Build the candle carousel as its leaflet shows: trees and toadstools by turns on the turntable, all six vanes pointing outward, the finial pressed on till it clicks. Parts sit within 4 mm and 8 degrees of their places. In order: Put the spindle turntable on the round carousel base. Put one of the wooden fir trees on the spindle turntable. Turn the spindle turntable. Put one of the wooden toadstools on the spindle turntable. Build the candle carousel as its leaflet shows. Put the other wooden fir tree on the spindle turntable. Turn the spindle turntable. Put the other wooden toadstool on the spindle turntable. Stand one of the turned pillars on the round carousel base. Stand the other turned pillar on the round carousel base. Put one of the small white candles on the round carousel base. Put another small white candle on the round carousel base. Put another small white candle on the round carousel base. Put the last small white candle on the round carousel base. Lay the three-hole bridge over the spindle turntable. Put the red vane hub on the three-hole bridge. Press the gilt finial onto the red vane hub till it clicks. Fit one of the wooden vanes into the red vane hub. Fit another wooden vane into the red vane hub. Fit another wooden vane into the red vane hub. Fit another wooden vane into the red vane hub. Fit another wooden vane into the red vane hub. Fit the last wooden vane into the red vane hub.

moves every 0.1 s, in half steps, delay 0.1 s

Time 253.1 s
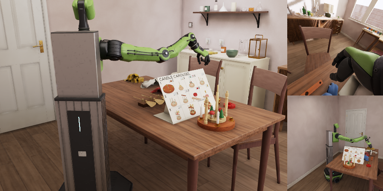C517 R607599767505595532593507465026t515526625i523567626m506567625r490540566e528575712

B537502553
R501498496 B531502545
B525502537
R501496496 B518501526
B511501515
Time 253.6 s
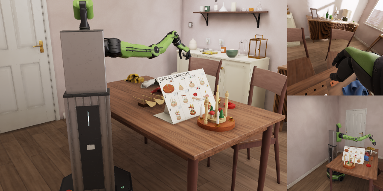C517 R582599821499595532598507483026t515526625i523567626m506567625r490540566e515575752

R505496493
hold
hold
hold
hold
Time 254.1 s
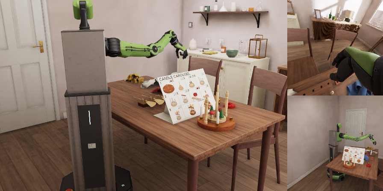C517 R579598827498595532599507485026t515526625i523567626m506567625r490540566e513574757

hold
hold
hold
R496516499496498499500 B500500500
R493534495492498497500
